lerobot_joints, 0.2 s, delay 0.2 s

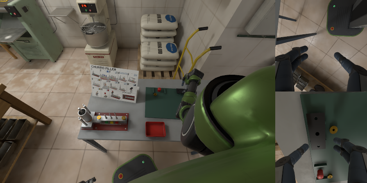R joints 55 29 62 18 -59 151, 453 -699 907, -5 5 -100, -86 50 7, 66, tips 0 -42 145, 12 41 147, -12 41 146. L joints -4 -51 133 0 -106 0, 139 215 893, 27 -2 -96, -96 7 -27, 70, tips 0 44 145, 12 -43 147, -12 -43 147. Torso joints 736. Base. Head -28 54. Camera 95 -37 1731, 51 -27 -81, -47 -88 0
{"right_j1.pos": 54.6, "right_j2.pos": 28.7, "right_j3.pos": 62.3, "right_j4.pos": 17.5, "right_j5.pos": -59.0, "right_j6.pos": 151.1, "right_grip.pos": 52, "right_thumb_x.pos": 0.0, "right_thumb_y.pos": -42.2, "right_thumb_z.pos": 145.3, "right_index_x.pos": 11.5, "right_index_y.pos": 40.6, "right_index_z.pos": 146.6, "right_middle_x.pos": -11.5, "right_middle_y.pos": 40.6, "right_middle_z.pos": 146.3, "left_j1.pos": -4.5, "left_j2.pos": -51.1, "left_j3.pos": 132.9, "left_j4.pos": 0.1, "left_j5.pos": -105.9, "left_j6.pos": 0.1, "left_grip.pos": 55, "left_thumb_x.pos": 0.0, "left_thumb_y.pos": 43.9, "left_thumb_z.pos": 145.3, "left_index_x.pos": 11.5, "left_index_y.pos": -42.9, "left_index_z.pos": 146.5, "left_middle_x.pos": -11.5, "left_middle_y.pos": -42.9, "left_middle_z.pos": 146.5, "t1.pos": 735.6, "forward.pos": 0.0, "left.pos": 0.0, "turn_left.pos": 0.0, "pan.pos": -27.9, "tilt.pos": 54.4}

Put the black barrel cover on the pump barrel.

{"right_j1.pos": 56.6, "right_j2.pos": 30.9, "right_j3.pos": 55.8, "right_j4.pos": 18.7, "right_j5.pos": -52.4, "right_j6.pos": 148.7, "right_grip.pos": 52, "right_thumb_x.pos": 0.0, "right_thumb_y.pos": -41.9, "right_thumb_z.pos": 145.3, "right_index_x.pos": 11.5, "right_index_y.pos": 40.9, "right_index_z.pos": 146.6, "right_middle_x.pos": -11.5, "right_middle_y.pos": 40.9, "right_middle_z.pos": 146.3, "left_j1.pos": -4.3, "left_j2.pos": -51.1, "left_j3.pos": 132.9, "left_j4.pos": 0.0, "left_j5.pos": -105.9, "left_j6.pos": -0.1, "left_grip.pos": 56, "left_thumb_x.pos": 0.0, "left_thumb_y.pos": 43.7, "left_thumb_z.pos": 145.3, "left_index_x.pos": 11.5, "left_index_y.pos": -43.3, "left_index_z.pos": 146.5, "left_middle_x.pos": -11.5, "left_middle_y.pos": -43.3, "left_middle_z.pos": 146.5, "t1.pos": 735.6, "forward.pos": 0.0, "left.pos": 0.0, "turn_left.pos": 0.0, "pan.pos": -27.9, "tilt.pos": 54.4}
